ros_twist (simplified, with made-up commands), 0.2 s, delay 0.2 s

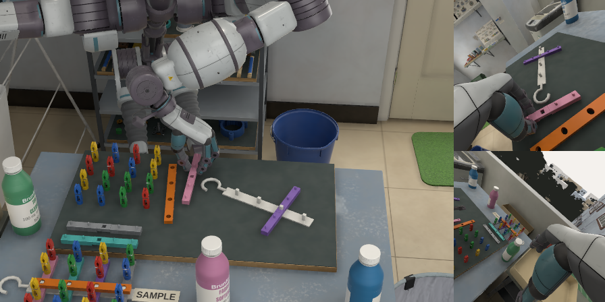R 550 -479 363, 0 0 -100, 100 0 0, 119, tips 21 -14 152, 30 130 154, 6 130 155. L 674 -23 44, 0 0 -100, -35 -94 0, 13, tips 21 -41 153, 30 -73 155, 6 -75 154. Camera 2087 -288 1240, -76 19 -63, 25 97 -1

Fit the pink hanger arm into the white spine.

right_twist: {linear: {x: 0.000, y: 0.000, z: 0.000}, angular: {x: 0.00, y: 0.00, z: 0.00}}
right_gripper: {position: 0.119}
right_thumb: {thumb_x: 0.000, thumb_y: 0.000, thumb_z: 0.000}
right_index: {index_x: 0.000, index_y: 0.000, index_z: 0.000}
right_middle: {middle_x: 0.000, middle_y: 0.000, middle_z: 0.000}
left_twist: {linear: {x: 0.138, y: 0.165, z: 0.049}, angular: {x: 0.00, y: 0.02, z: -0.65}}
left_gripper: {position: 0.000}
left_thumb: {thumb_x: 0.000, thumb_y: 0.000, thumb_z: 0.000}
left_index: {index_x: 0.000, index_y: 0.000, index_z: 0.000}
left_middle: {middle_x: 0.000, middle_y: 0.000, middle_z: 0.000}
